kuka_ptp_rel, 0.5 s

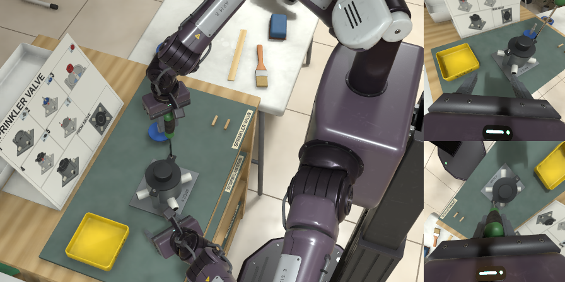R joints 125 1 -133 92 -47 33 -139, 494 -6 254, 0 0 -100, 65 76 0, 29. L joints -15 80 -32 125 -2 -15 -121, 423 215 129, 63 -43 -64, -56 -83 0, 76. Torso joints 818. Base. Camera 91 801 1434, 19 -55 -81, -94 -35 1

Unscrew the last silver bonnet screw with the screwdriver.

R: PTP_REL {A1 -5.71, A2 4.21, A3 8.85, A4 -1.38, A5 -11.78, A6 -5.22, A7 42.61}
R: GRIP(0.3)
